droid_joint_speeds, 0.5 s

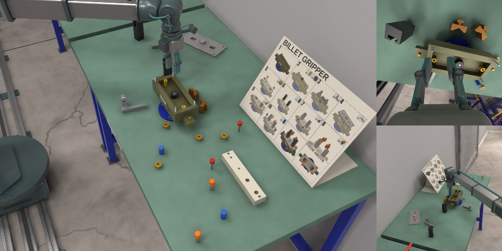R joints 37 93 191 209 0 -93 -51, 737 -517 143, 0 0 -100, 24 -97 0, 31. Torso joints 678. Base. Camera 264 -1537 1027, 32 61 -73, 89 -46 0

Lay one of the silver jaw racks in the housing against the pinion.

[-0.33, -0.04, -0.019, -0.021, 0.00, 0.04, 0.77, 0.67, 0.000, 0.000, 0.000, 0.000]
